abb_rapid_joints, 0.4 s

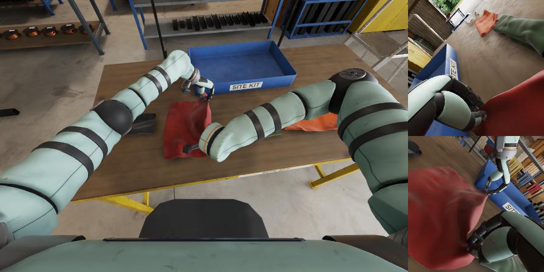R joints 81 32 -94 124 73 -112 156, 373 -25 65, 0 2 -100, 100 -8 0, 0, tips 13 39 102, 17 50 105, 4 51 104. L joints 68 13 -43 43 97 -73 -25, 596 -10 54, -2 0 -100, -31 95 0, 0, tips 13 -33 103, 18 -45 105, 4 -47 104. Torso joints 304. Base. Head 0 55. Camera 100 0 557, 52 0 -86, 0 -100 0
T_ROB_R: MoveAbsJ [81.0,32.4,-93.6,123.7,72.9,-111.9,156.3], vmax, fine, tool0;
T_ROB_R: g_MoveTo 0.0;
T_ROB_R: Set_thumb [12.7,39.2,102.5];
T_ROB_R: Set_index [17.3,50.4,104.7];
T_ROB_R: Set_middle [3.6,51.1,104.1];
T_ROB_L: MoveAbsJ [68.1,13.1,-42.6,42.8,97.3,-73.1,-24.6], vmax, fine, tool0;
T_ROB_L: g_MoveTo 0.0;
T_ROB_L: Set_thumb [13.0,-33.4,103.0];
T_ROB_L: Set_index [17.9,-45.3,104.5];
T_ROB_L: Set_middle [3.6,-46.5,104.2];
Set_torso [303.8];
Set_base [0.0,0.0,0.0];
Set_head [0.0,55.0];

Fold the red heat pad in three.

T_ROB_R: MoveAbsJ [77.8,34.7,-95.5,124.0,67.5,-109.4,154.5], vmax, fine, tool0;
T_ROB_R: Set_thumb [13.8,45.9,99.8];
T_ROB_R: Set_index [17.6,45.6,103.3];
T_ROB_R: Set_middle [3.7,49.5,103.4];
T_ROB_L: MoveAbsJ [69.5,7.7,-42.2,33.4,96.0,-68.8,-30.9], vmax, fine, tool0;
T_ROB_L: Set_thumb [13.9,-40.4,100.6];
T_ROB_L: Set_index [16.9,-40.4,103.1];
T_ROB_L: Set_middle [3.6,-45.6,103.8];
Set_base [-0.1,0.0,0.0];
